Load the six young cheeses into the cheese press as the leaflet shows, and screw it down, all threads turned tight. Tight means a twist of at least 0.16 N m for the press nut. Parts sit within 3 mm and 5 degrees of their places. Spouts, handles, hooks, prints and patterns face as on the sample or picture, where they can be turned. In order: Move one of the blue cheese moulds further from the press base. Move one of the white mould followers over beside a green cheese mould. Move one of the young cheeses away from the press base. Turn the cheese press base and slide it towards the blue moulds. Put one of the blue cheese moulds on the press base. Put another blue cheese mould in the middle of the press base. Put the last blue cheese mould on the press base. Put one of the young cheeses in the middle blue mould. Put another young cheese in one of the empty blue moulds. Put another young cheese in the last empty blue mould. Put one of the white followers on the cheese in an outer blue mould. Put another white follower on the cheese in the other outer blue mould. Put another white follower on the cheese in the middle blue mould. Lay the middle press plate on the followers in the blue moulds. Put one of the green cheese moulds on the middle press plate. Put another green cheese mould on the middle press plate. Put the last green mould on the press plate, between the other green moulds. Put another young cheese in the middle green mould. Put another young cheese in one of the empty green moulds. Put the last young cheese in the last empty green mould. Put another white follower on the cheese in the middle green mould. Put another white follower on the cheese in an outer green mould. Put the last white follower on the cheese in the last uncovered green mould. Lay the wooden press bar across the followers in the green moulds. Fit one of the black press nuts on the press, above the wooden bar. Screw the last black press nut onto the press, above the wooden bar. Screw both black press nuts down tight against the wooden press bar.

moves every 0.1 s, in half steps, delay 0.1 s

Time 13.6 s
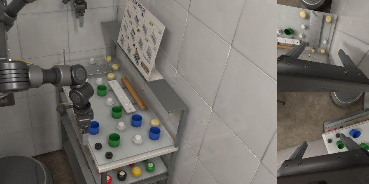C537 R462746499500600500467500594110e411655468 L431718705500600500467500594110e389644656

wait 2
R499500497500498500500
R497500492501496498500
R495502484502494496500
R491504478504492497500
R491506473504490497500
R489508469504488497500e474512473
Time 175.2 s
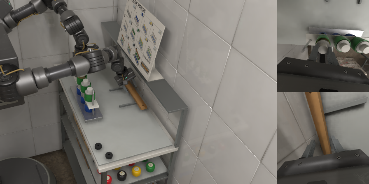C537 R516786640542589518419546464053e466701574 L443757632500600500524500403028e400670674

hold
R504508502 L500504500
R509520505 L500510500
R514532507 L500516500
R519538507 L500518500
R515532506 L500516500
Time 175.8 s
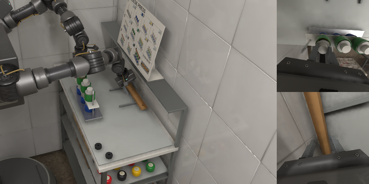C537 R518791641542589519419546464053e465707577 L443760633500600500524500403028e401672674

R509520505 L500510500
R504508502 L498504499
hold
hold
R500498500500500500476 L500500500500500500510
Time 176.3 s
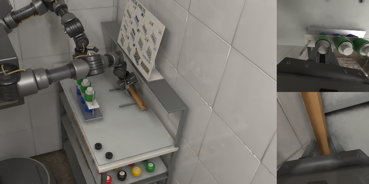C537 R519795642542589519419546464053e464710578 L443762632500600500524500403028e402673675

hold
hold
hold
hold
hold
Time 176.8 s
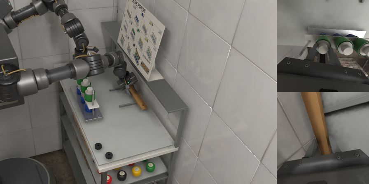C537 R520795642542589519419546464040e464709578 L443762633500600500524500403038e402673675

L500498500
R498492499 L500488500
R495482497 L500476500
R483464493 L501452503
R468452488 L502432510
R448442479e512438464 L505422530e467446503
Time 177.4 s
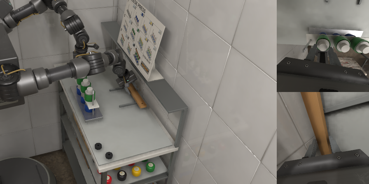C537 R516789641542589519419546464040e466704575 L444753634500600500524500403038e399667674

R432438474e510432458 L510424550e458438503
R424436469e506432458 L517438576e460450511
R419436469 L522454592e469470520
R417440468499502502500 L526474601e480490526
R417442468 L528486607
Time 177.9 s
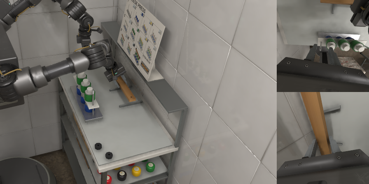C537 R497773633542589519419546464040e467687564 L448739653500600500524500403038e391657678

R416442466 L525494608
R416440467 L524498605
R416440467e479438484 L523500602
R414442466e466420491 L524500598
R412444466e461418493 L521500585
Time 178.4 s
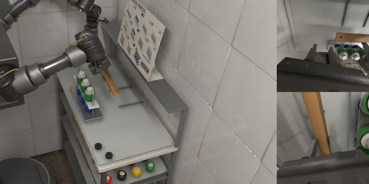C537 R476758625542589519419546464040e463671559 L455738679500600500524500403038e391660682

R414444466e453418496 L517502567
R417450468e448422496 L510504541
R422458468e450434497 L504506522
R435472473e464456499 L501504507
R450486479 L501502503
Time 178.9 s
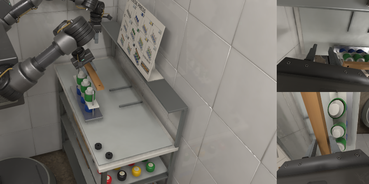C537 R456746617542589518419546464040e451654558 L457739690500600500524500403038e393663682

R470500489
R485510494
R494510499
hold
hold
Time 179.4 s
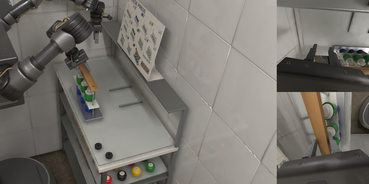C537 R452747615541589518418545464040e450653559 L458739690500600500524500403038e393663682

hold
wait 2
R498502499
R498506499
R498510499
R498510499
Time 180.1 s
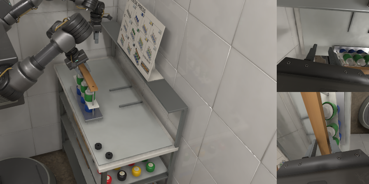C537 R452748615541589518418545464040e450654560 L458739690500600500524500403038e393663682

R498510499
R500510500
R500506500
hold
hold
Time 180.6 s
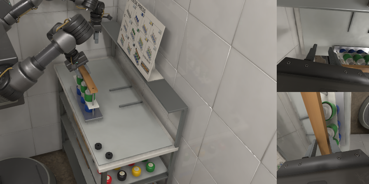C537 R452750615541589518418545464040e451655561 L458739690500600500524500403038e393663682

R498508499
R498516499
R500524500
R500526500
R500522500
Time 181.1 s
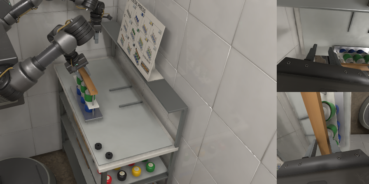C537 R451755615541589518418545464040e453658563 L458739690500600500524500403038e393663682

R498514499501500498510
R498514499
hold
hold
R500498500499500502500
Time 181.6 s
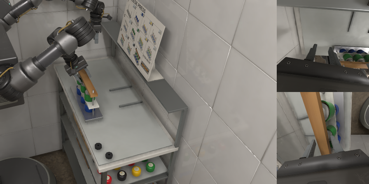C537 R452757615542589518419546464050e453660565 L458739690500600500524500403038e393663682

R498486499
R499474497
R503456490500496500500
R507444481499490502500e493464440
R516448461498482504500e508470407
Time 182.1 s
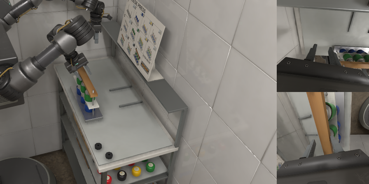C537 R452749613541589519420545462050e452654557 L458739690500600500524500403038e393663682

R522462440497472505495
R533480420495456509500
R539498408493442510500
R540514401491436509500
R540522401489432508500e520570337
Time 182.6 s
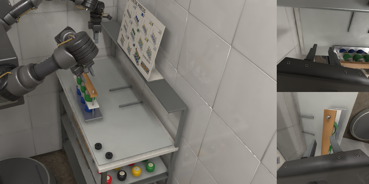C537 R460745593525593528439538430045e461662519 L458739690500600500524500403038e393663682

R537526402487430507500e504568358
R537528402487430504500e493564379
R538530400485430503500e489556404
R541532400485428503500e487546426
R541532400486428502500e487536443
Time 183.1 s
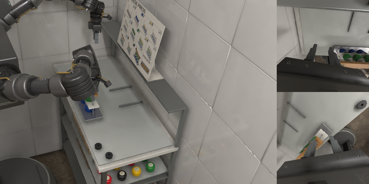C537 R470752568503597526490526404045e460677489 L458739690500600500524500403038e393663682

R542532398485426499500e486526457
R540530397485426494500e488520467
R540530397486426493500e490514477
R542534398486426493500
R541538400485426490500
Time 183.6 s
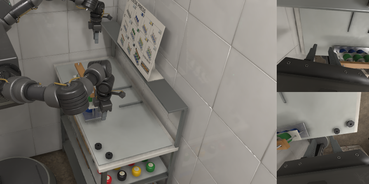C537 R481761541493599512551514415045e456683480 L458739690500600500524500403038e393663682

R542546402486426488500
R537552411489430487500
R531560424492440489500
R525566439494454490500
R519566458495470493500e497526485
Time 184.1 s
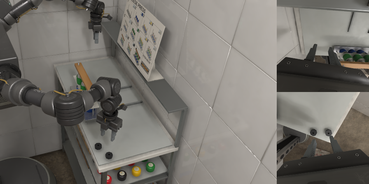C537 R489775520498600501589503455045e454691473 L458739690500600500524500403038e393663682

R511560474497482494500e502520496
R506544489499492497500e502516496
R501528498e504518500
R500514500e503514499
hold
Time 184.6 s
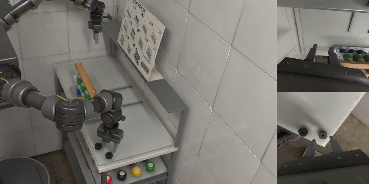C537 R491786516500600500593500462045e455696472 L458739690500600500524500403038e393663682

hold
R499498502
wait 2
R500506500
R500516500
R500530500
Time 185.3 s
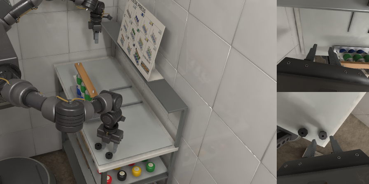C537 R491787516500600500593500462045e455697472 L458739690500600500524500403038e393663682

R499540502e506528501
R499542502
R500536500
R502526501e503518499
R500516500500500500482e500520496
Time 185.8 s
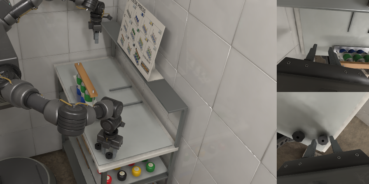C537 R491797517500600500593500462045e457702473 L458739690500600500524500403038e393663682

hold
hold
R499500502
hold
hold
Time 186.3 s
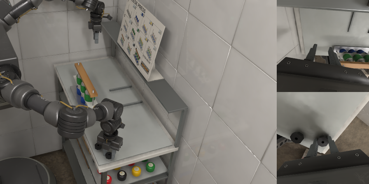C537 R491797517500600500593500462033e457704473 L458739690500600500524500403038e393663682

R500498500500500500493
R500490500500500500504
R500478504
R500464522500496500500
R498456546500492500500
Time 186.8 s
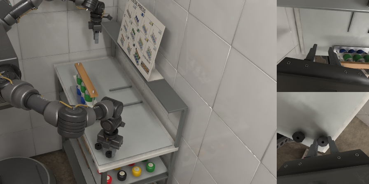C537 R491793518500600500593500463033e457702473 L458739690500600500524500403038e393663682

R498454573500484500500
R499454594500474500500
R498456607500462500500
R497460609500454500500e538458587
R497464609500450500500
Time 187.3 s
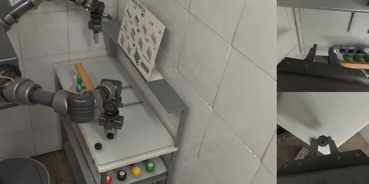C537 R491782542500600500599500489033e466694490 L458739690500600500524500403038e393663682

R499464610500448500500
R499464610500448500500
R497464614500448500500
R492464611500448500500
R488464611502448501500e506466598
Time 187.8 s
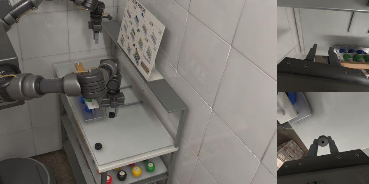C537 R490773570500600499594500535033e472685516 L458739690500600500524500403038e393663682

R479462606502448501500
R472462605500448500500
R464462601501448498500
R457462600500448500500
R448460595500448500500
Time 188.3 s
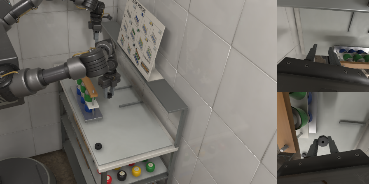C537 R482763597500600500568500574033e469677540 L458739690500600500524500403038e393663682

R441462591500450500500
R432462587502450501500
R428462582502448501500
R423462579500446500500e457462570
R422462577500448500500e451462572
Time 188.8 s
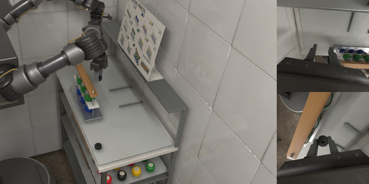C537 R465754619500600500527500596033e461668559 L458739690500600500524500403038e393663682

R419464577500450500500e443458572
R421466578502452501500e435456570
R425470574500458500500
R428474569500468500500
R440486559500480500500
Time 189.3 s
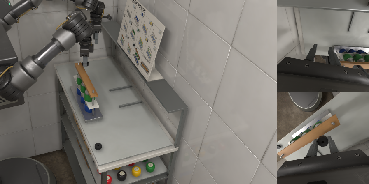C537 R445746639501600500489500599033e445659577 L457739690500600500524500403038e393663682

R450498548502490501500
R470508532502496501500
R485514515
R496510503
hold
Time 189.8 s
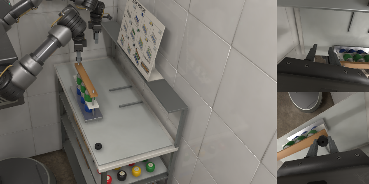C537 R438747646500600500484500599033e441661584 L458739690500600500524500403038e393663682

hold
hold
R500500500
R500504500
R501508498
R499510497
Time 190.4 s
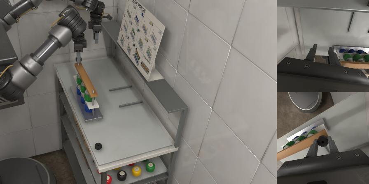C537 R438748646500600500484500599033e441661584 L458739690500600500524500403038e393663682

R501510498
R500510500
R500510500
R498512499
R500510500
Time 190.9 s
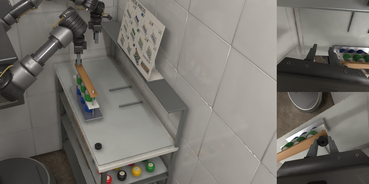C537 R438750646500600500484500599033e442663585 L458739690500600500524500403038e393663682

R500506500
R500500500
hold
hold
hold
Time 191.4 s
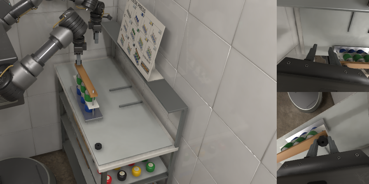C537 R438751646500600500484500599033e442663585 L458739690500600500524500403038e393663682

hold
hold
R500500500500500500511
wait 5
R500496500
R500486500
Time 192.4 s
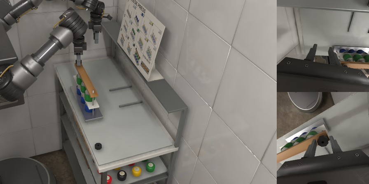C537 R438751646500600500484500599044e442663585 L458739690500600500524500403038e393663682

R499472497
R499458488500502500500
R500452473500504500500
R501460446500508500500
R503478420500516500500
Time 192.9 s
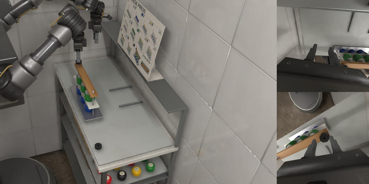C537 R438742642500600500486500599044e442657578 L457739690500600500524500403038e393663682

R505500399500526500500
R505514390499534502500
R504522389499540502500
R504528389500542500500
R505532390500542500500
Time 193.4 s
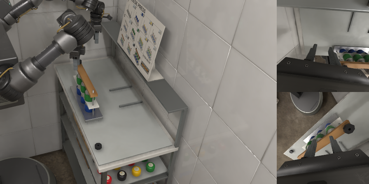C537 R439744616500600501513499599044e456658555 L458739690500600500524500403038e393663682

R509532392499540502500e534518409
R515532393499542502500
R521532394497542501500
R528534395498540499500
R534534396498540499500
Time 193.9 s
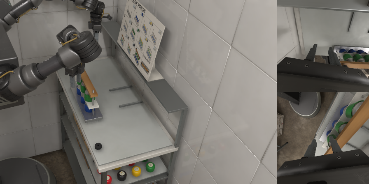C537 R443752588500600500548500587044e463664530 L458739690500600500524500403038e393663682

R539534399500542500500e511534393
R544532401499542502500e502536393
R550532404500542500500e495536393
R555534407498542499500e486528400
R559534409498540499500e481530407
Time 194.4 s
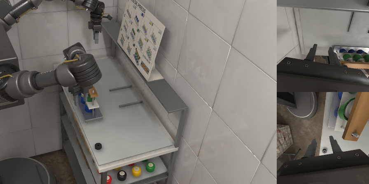C537 R454761562500600501577500563044e463673502 L458739690500600500524500403038e393663682

R561534412500540500500e480542408
R562538415500540500500
R561544417498540499500
R557552421498534499500
R549556431498526499500
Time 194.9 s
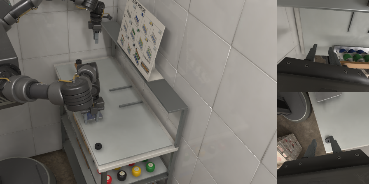C537 R470772540499600500595500532044e459687481 L458739690500600500524500403038e393663682

R537558451499516497500
R525554470499508497500
R512542486
R505526496
R502512501500500500500
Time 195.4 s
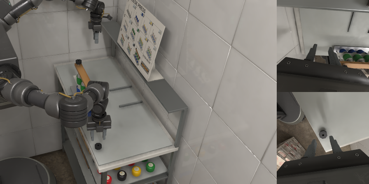C537 R477785530500600500598500522044e458695477 L458739690500600500524500403038e393663682

hold
hold
R497506501
R499514502
R500530500
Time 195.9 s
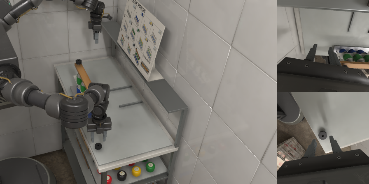C537 R477787530500600500598500522044e459696477 L458739690500600500524500403038e393663682

R500540500
R499542502
R499536502e506530501
R500526500
R498516499501500498483
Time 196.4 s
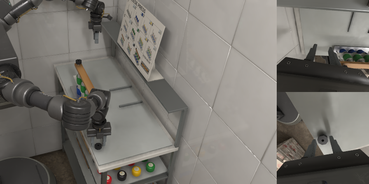C537 R477796531500600500598500522044e460702478 L458739690500600500524500403038e393663682

hold
hold
hold
R500498500 L498500499
R500488500500500500493 L496498491500498500500
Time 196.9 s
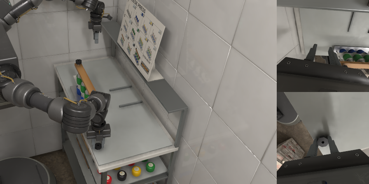C537 R477797530501600500598499522033e460702478 L458739690500600500524500403038e393663682

R499476502500500500504 L493496483500492500500
R495456513500494500500 L485498472500478500500
R492440528500484500500 L481502463500460500500
R489426546500466500500 L479506458500442500500
R487422561497450501500 L479506458500428500507e492502516
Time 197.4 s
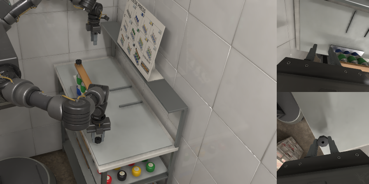C537 R475785535501600501594499533033e461697480 L454739682500600500549500413038e391662685

R485420571497440501500 L480506456500422500500e491494509
R483422577499438502500e513426566 L480506456500422500500e491492504
R482422578500436500500e507416569 L479506453498420499500e490490502
R482424578500436500500e502422571 L479506453498420499500e492494503
R481426580500436500500e500434570 L478504455497420501500e494492499
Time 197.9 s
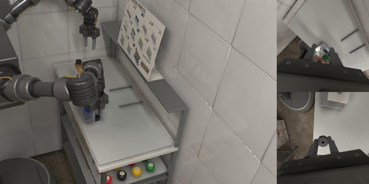C537 R471765555501600500563500578033e464678497 L449741670501600501593500464045e388661687

R482426583500436500500 L478506455499420502500e500498500
R483430581502438501500e490434571 L480506456499420502500e497496496
R483436577501442503500e480432569 L481506454500420500500e499498497
R485448569500452500500e480446564 L478504455500420500500e500498496
R484458561500462500500e487462556 L478504455500422500500e501496494
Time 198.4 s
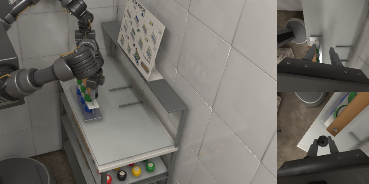C537 R467748575500600500515500599033e460662515 L444742659500600501594500534045e388660686

R488476550500476500500 L480506456498426499500e503500495
R492490541500488500500 L484506458498430499500e506506497
R496506525 L483508459499442502500e508508497
R498512512502498501500 L484506462499458502500e507500490
R499510502 L486506470500476500500e501494489
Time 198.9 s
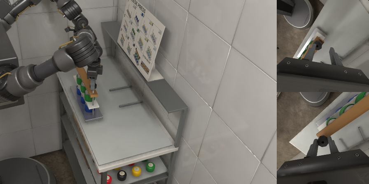C537 R465746584500600500502500600033e460659524 L439744649500600500562500578045e390660684

L490508479500488500500e498492490
L494506490
hold
hold
hold
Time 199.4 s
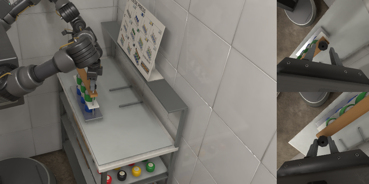C537 R465747584500600500502500600033e460660524 L438745646500600500558500581045e390659683

hold
R500502500
R500506500
R499510502
R500510500
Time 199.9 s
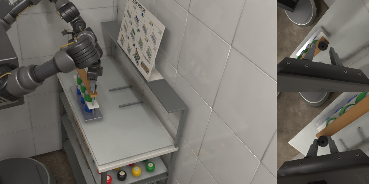C537 R465748584500600500502500600033e461661524 L438745646500600500558500581045e390659683

R500510500
R500510500
R500512500
R500512500
R500508500
